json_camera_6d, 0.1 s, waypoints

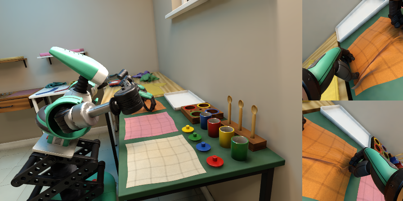R -14 51 1105, 16 93 32, 97 -21 11, 5, tips 15 39 123, 21 58 125, 4 59 125, -12 54 122, -28 56 109. L -72 -4 1287, 10 94 31, -98 14 -12, 45, tips 15 -15 125, 21 -75 125, 4 -75 125, -12 -75 122, -28 -78 109. Base. Camera 1189, -11 -94 -31
{"right": {"position": [-0.014, 0.051, 1.105], "rotation": [-0.165, -0.298, 0.940, 0.973, -0.206, 0.106], "gripper": 0.005, "thumb": [0.015, 0.039, 0.123], "index": [0.021, 0.058, 0.125], "middle": [0.004, 0.059, 0.125], "ring": [-0.012, 0.054, 0.122], "little": [-0.028, 0.056, 0.109]}, "left": {"position": [-0.072, -0.004, 1.287], "rotation": [0.159, 0.294, -0.942, -0.982, 0.143, -0.121], "gripper": 0.045, "thumb": [0.015, -0.015, 0.125], "index": [0.021, -0.075, 0.125], "middle": [0.004, -0.075, 0.125], "ring": [-0.012, -0.075, 0.122], "little": [-0.028, -0.078, 0.109]}, "base": [0.000, 0.000, 0.000]}

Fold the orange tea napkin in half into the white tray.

{"right": {"position": [-0.013, 0.052, 1.105], "rotation": [-0.165, -0.295, 0.941, 0.972, -0.208, 0.105], "gripper": 0.006, "thumb": [0.015, 0.037, 0.124], "index": [0.021, 0.057, 0.125], "middle": [0.004, 0.059, 0.125], "ring": [-0.012, 0.054, 0.122], "little": [-0.028, 0.056, 0.109]}, "left": {"position": [-0.070, -0.001, 1.289], "rotation": [0.160, 0.294, -0.942, -0.986, 0.094, -0.137], "gripper": 0.048, "thumb": [0.015, -0.013, 0.125], "index": [0.021, -0.075, 0.125], "middle": [0.004, -0.075, 0.125], "ring": [-0.012, -0.075, 0.122], "little": [-0.028, -0.077, 0.109]}, "base": [0.000, 0.000, 0.000]}
